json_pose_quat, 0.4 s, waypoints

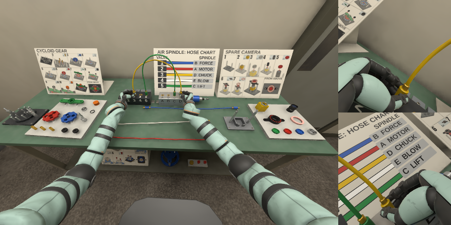R 704 -44 78, 74 63 -24, 65 -76 -2, 9, tips 15 28 104, 18 49 106, 3 50 105. L 701 257 76, 76 -60 -25, -63 -77 -6, 9, tips 16 -28 103, 19 -50 106, 4 -50 105. Base. Camera 138 3 516, 68 4 -74, 5 -100 -1
{"right": {"position": [0.704, -0.044, 0.078], "rotation": [0.220, -0.742, -0.265, -0.574], "gripper": 0.009, "thumb": [0.015, 0.028, 0.104], "index": [0.018, 0.049, 0.106], "middle": [0.003, 0.050, 0.105]}, "left": {"position": [0.701, 0.257, 0.076], "rotation": [0.185, 0.739, -0.283, 0.583], "gripper": 0.009, "thumb": [0.016, -0.028, 0.103], "index": [0.019, -0.050, 0.106], "middle": [0.004, -0.050, 0.105]}, "base": [0.000, 0.000, 0.000]}

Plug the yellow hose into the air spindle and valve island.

{"right": {"position": [0.704, -0.040, 0.066], "rotation": [0.223, -0.745, -0.264, -0.571], "gripper": 0.000, "thumb": [0.017, 0.057, 0.090], "index": [0.017, 0.026, 0.095], "middle": [0.004, 0.038, 0.100]}, "left": {"position": [0.703, 0.256, 0.068], "rotation": [0.187, 0.742, -0.282, 0.579], "gripper": 0.000, "thumb": [0.016, -0.056, 0.090], "index": [0.016, -0.028, 0.095], "middle": [0.004, -0.038, 0.100]}}
